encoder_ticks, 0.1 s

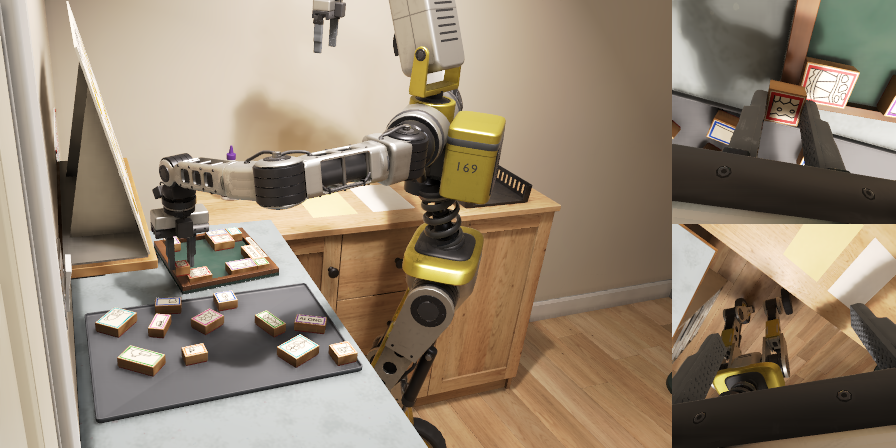R joints -24 140 54 85 -45 107 -144, 387 -253 451, 0 0 -100, 0 -100 0, 110. L joints 90 61 -102 87 -89 78 -18, 472 368 72, 0 0 -100, -70 -71 0, 30. Torso joints 453. Base. Camera -180 1444 756, 25 -87 -42, -95 -31 7
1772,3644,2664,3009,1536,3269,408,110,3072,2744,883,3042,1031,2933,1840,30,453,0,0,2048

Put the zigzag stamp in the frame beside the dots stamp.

1772,3643,2664,3010,1537,3269,408,110,3061,2666,899,3007,1034,2935,1643,21,453,0,0,2048
